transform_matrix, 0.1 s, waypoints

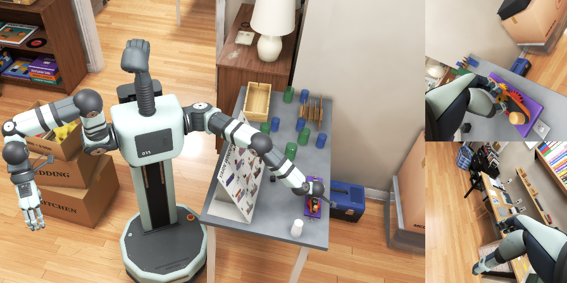R 383 -410 406, 0 0 -100, 100 0 0, 81, tips 13 -10 103, 18 89 104, 3 90 105, -11 90 102. L 422 618 71, 0 1 -100, 69 -72 -1, 19, tips 13 -26 104, 20 -57 105, 5 -59 105, -8 -34 54. Base. Camera 1174 -142 1382, -66 25 -71, 33 94 1
right matrix: 0.000 1.000 -0.001 0.383 1.000 0.000 0.000 -0.410 0.000 -0.001 -1.000 0.406; gripper: 0.081; thumb: 0.013 -0.010 0.103; index: 0.018 0.089 0.104; middle: 0.003 0.090 0.105; ring: -0.011 0.090 0.102
left matrix: 0.722 0.692 -0.002 0.422 0.692 -0.722 0.012 0.618 0.007 -0.010 -1.000 0.071; gripper: 0.019; thumb: 0.013 -0.026 0.104; index: 0.020 -0.057 0.105; middle: 0.005 -0.059 0.105; ring: -0.008 -0.034 0.054
base: 0.000 0.000 0.000

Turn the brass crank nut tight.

right matrix: 0.000 1.000 0.000 0.382 1.000 0.000 0.001 -0.411 0.001 0.000 -1.000 0.406
left matrix: 0.948 0.319 0.001 0.422 0.319 -0.948 0.010 0.618 0.004 -0.009 -1.000 0.072; gripper: 0.002; thumb: 0.015 -0.044 0.097; index: 0.019 -0.049 0.103; middle: 0.005 -0.050 0.102; ring: -0.008 -0.034 0.052
